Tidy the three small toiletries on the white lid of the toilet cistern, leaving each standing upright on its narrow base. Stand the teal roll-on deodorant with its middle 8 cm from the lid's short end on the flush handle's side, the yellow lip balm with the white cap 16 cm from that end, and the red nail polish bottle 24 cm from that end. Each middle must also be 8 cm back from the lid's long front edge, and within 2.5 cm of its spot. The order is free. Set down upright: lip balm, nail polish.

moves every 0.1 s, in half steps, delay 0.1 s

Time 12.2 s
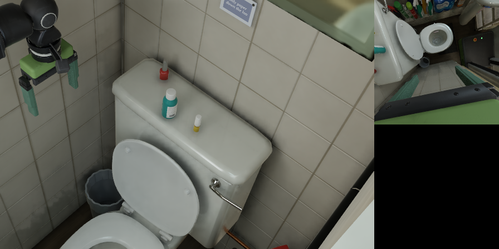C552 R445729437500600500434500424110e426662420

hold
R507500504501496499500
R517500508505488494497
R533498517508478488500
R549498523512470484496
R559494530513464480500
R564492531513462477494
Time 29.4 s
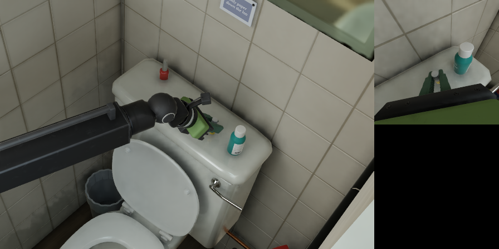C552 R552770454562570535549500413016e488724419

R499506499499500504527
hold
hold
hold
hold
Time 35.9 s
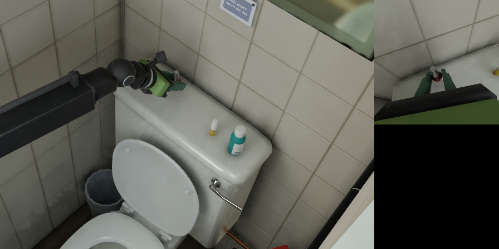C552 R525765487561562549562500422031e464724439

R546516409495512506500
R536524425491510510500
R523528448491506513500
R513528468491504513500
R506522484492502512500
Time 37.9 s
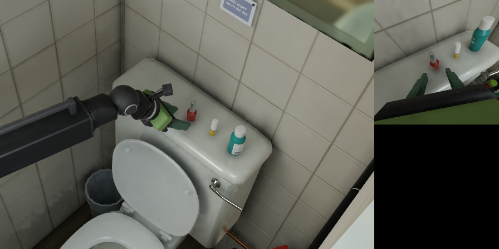C552 R521770457560570540555500417056e458724415

R420474448508500488500
R439478460507500490500
R459482473505500491500
R480490487
hold
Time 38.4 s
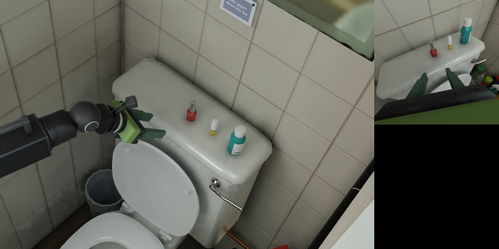C552 R507766448565563543555500417056e443724406

hold
hold
hold
hold
hold
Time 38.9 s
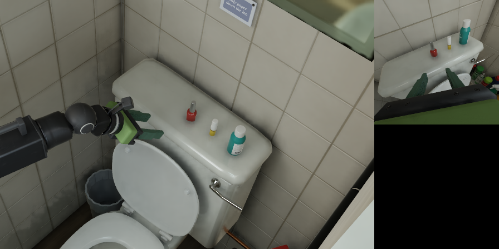C552 R506765448565562543555500417056e442724405

hold
hold
hold
hold
hold
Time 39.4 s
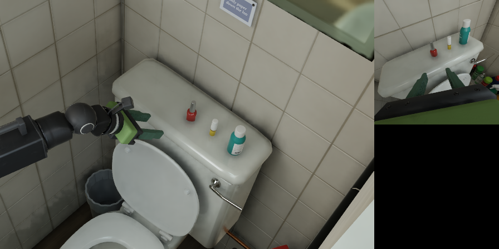C552 R506765448565562543555500417056e442724405

hold
hold
hold
hold
hold
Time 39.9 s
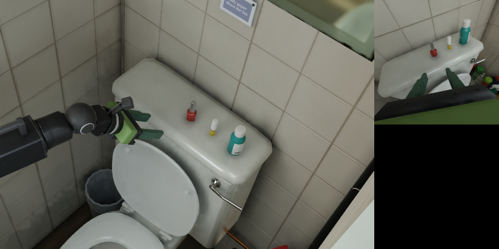C552 R506765448565562543555500417056e442724405

done
